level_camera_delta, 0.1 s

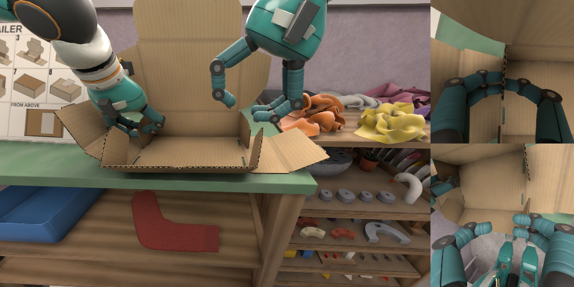R 40 76 242, -37 92 11, 93 37 0, 30, tips 0 -24 129, 12 23 131, -12 23 131. L -166 156 340, 2 86 51, 100 -1 -3, 0, tips 0 9 128, 12 -6 129, -12 -6 131. Base. Head 0 29. Camera 1040, 0 48 88, 100 0 0

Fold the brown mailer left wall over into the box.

R500507500500500500499t500500501i500500500m500500500 L499510496498500500500t500488491i500511494m500512492 B500500500
